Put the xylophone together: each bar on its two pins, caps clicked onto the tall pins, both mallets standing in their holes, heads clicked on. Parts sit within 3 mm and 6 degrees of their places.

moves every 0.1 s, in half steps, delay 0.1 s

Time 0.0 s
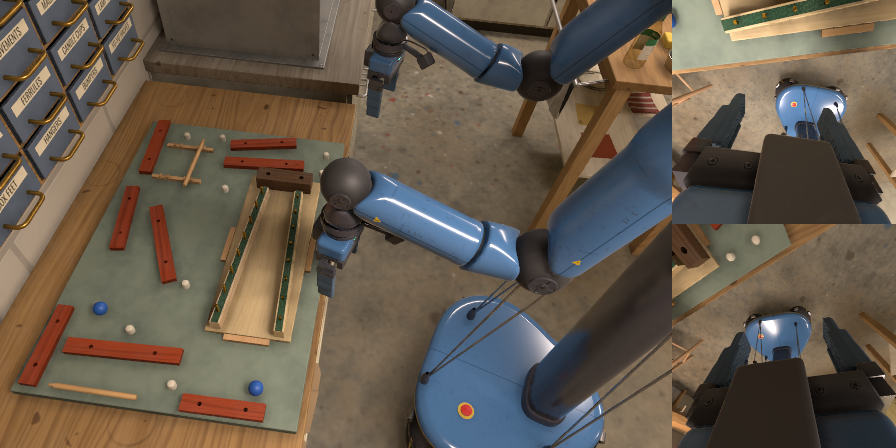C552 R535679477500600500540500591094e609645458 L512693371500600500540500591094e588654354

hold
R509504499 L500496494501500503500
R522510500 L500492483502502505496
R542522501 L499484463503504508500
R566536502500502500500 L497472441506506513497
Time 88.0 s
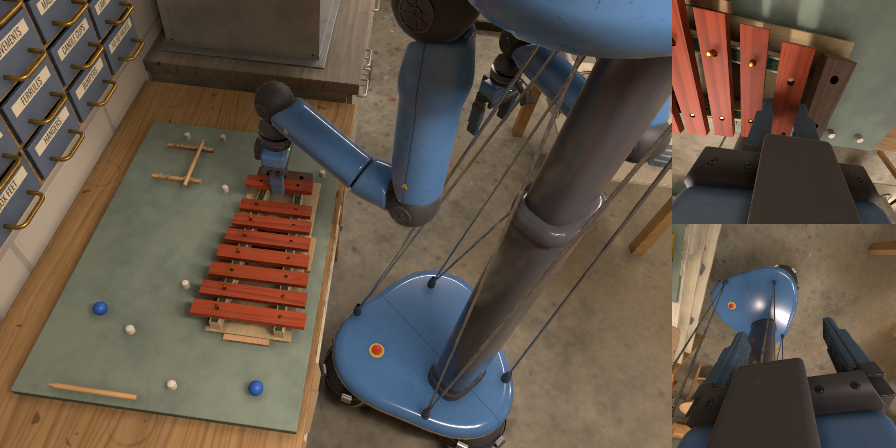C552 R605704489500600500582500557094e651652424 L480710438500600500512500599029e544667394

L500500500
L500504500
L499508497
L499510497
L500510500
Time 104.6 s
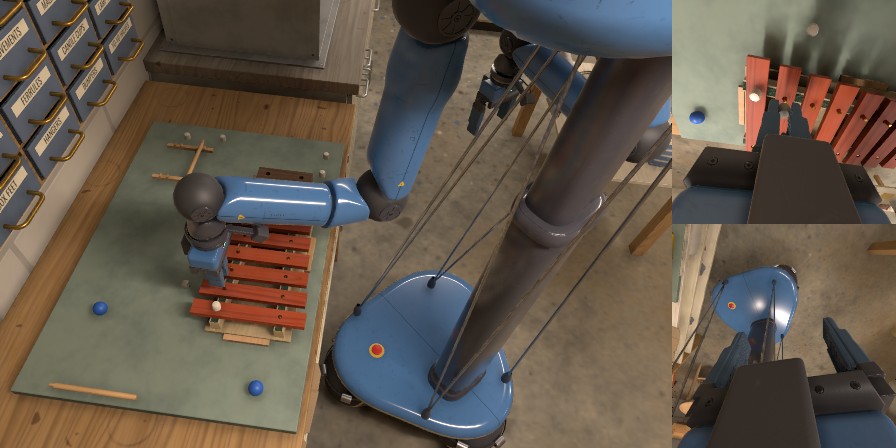C552 R605704490500600500582500557094e651652424 L457706373499600500513500599015e531668397

hold
hold
hold
hold
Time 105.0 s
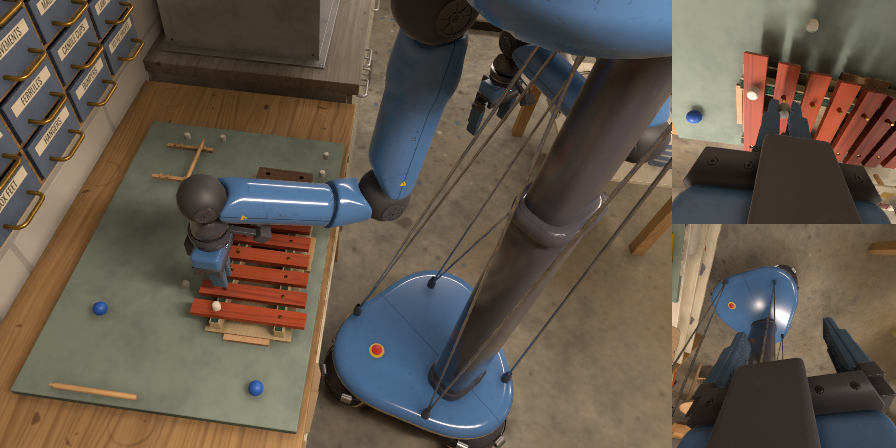C552 R605704489500600500582500557094e651652424 L457707374500600500513500599015e532668397

L500502500
L500506500
L500510500
L500510500
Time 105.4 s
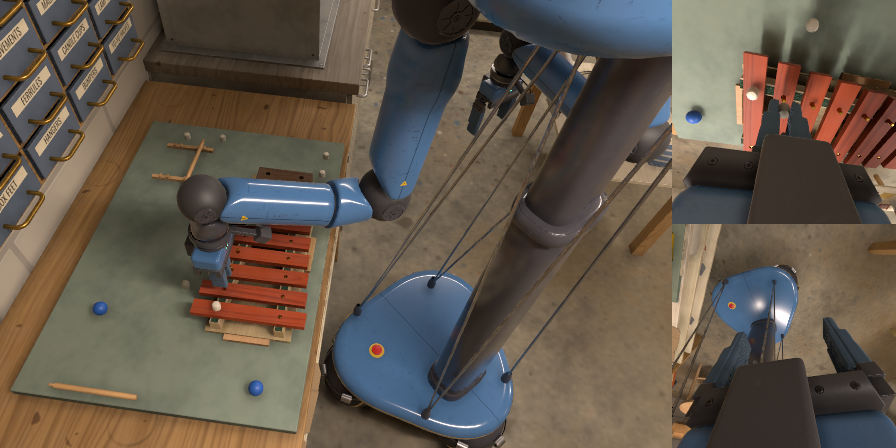C552 R605704490500600500582500557094e651652424 L458707374500600500513500599015e532668397

L500510500
L500510500
L502508501
L502508501
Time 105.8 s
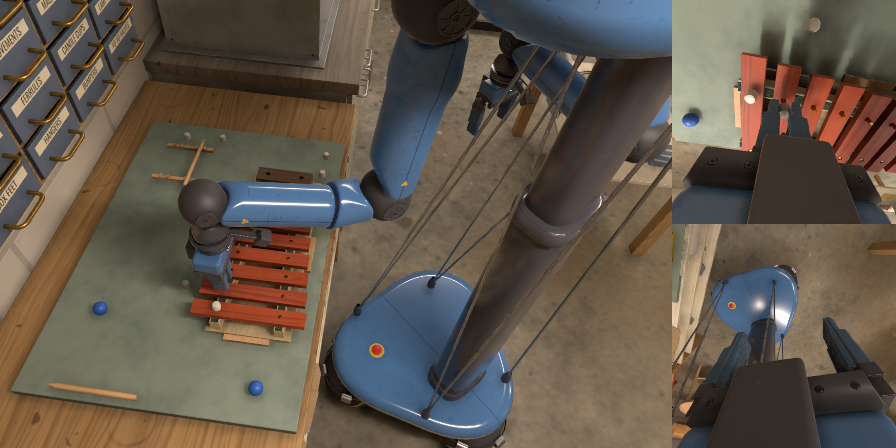C552 R605704490500600500582500557094e651652424 L458710374500600500513500599015e532668397

L500510500
L500510500
L500510500
L500510500
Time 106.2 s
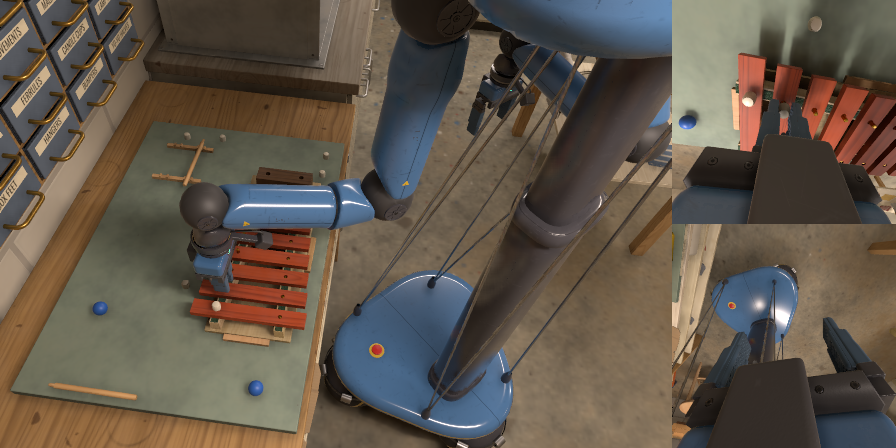C552 R605704490500600500582500557094e651652424 L458712374500600500513500599015e533668397

L500510500
L500510500
L500510500
L500512500
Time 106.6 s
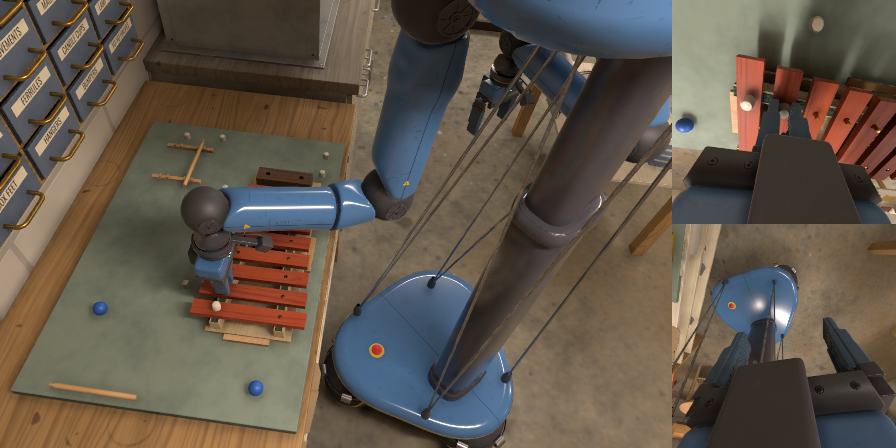C552 R605704490500600500582500557094e651652424 L458714374500600500513500599015e533668397

L500514500
L498502499
L500502500
hold
